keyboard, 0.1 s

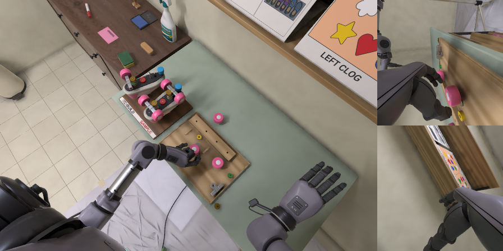R 369 570 44, 82 44 37, 18 -80 57, 96, tips 15 -12 123, 26 105 124, 5 106 125, -16 106 122, -40 102 103. L 11 801 189, 61 57 55, -67 0 74, 60, tips 15 -9 124, 24 -84 125, 5 -84 125, -11 -40 66, -27 -38 59. Base. Head 33 69. Camera 869, 0 93 36, 100 0 0

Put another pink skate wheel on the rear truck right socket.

L> d1 f2 w1
